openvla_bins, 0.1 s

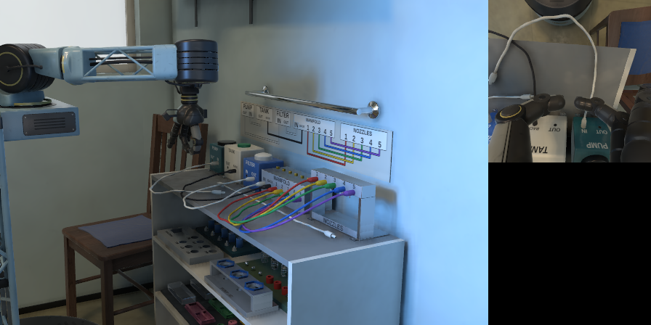R -189 -34 2021, 0 98 21, -48 -18 86, 14, tips 0 -20 158, 30 123 159, 0 18 160, -30 125 157. Camera 491, 0 -98 -21

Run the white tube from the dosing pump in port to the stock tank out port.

129 132 109 129 135 129 24 128 128 128 128 128 128 128 128 128 128 128 128
